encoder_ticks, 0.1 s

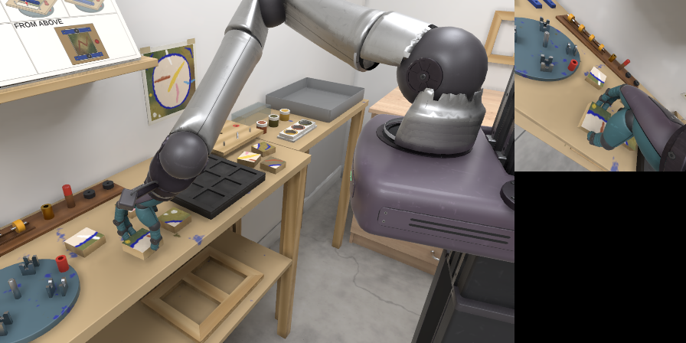R joints 28 79 54 110 46 -61 -65, 535 107 911, 0 0 -100, 98 -20 0, 51, tips 15 13 124, 23 79 125, 6 79 125, -10 40 61, -21 40 54. Torso joints 846. Base. Camera 154 585 1385, 25 -84 -49, -95 -30 2
2365,2943,2666,3299,2566,1353,1305,51,15,13,124,23,79,125,6,79,125,-10,40,61,-21,40,54,846,0,0,2048

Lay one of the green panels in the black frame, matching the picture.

2492,2858,2650,3340,2535,1561,1128,36,16,31,121,23,70,124,6,70,123,-10,41,58,-21,41,52,847,0,0,2048
